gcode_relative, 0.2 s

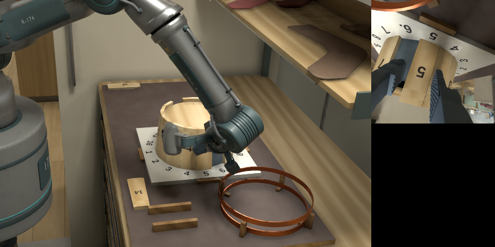R 556 -105 101, -15 77 -63, -98 -19 -1, 45. Base. Camera 332 -1103 701, 16 87 -46, 99 -16 5

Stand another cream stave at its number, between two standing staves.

G91 G1 X-0.4 Y-1.1 Z0.5
